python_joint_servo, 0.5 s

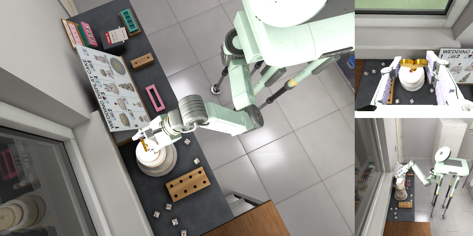R joints -80 107 41 80 93 99 -16, 698 338 468, 68 12 -73, 19 -98 1, 52. Torso joints 619. Base. Camera 610 451 1287, -5 -21 -98, -97 25 0
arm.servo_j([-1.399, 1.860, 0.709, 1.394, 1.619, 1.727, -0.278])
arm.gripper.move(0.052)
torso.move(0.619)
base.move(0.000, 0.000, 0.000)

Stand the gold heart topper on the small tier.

arm.servo_j([-1.426, 1.804, 0.726, 1.458, 1.636, 1.699, -0.283])
arm.gripper.move(0.042)
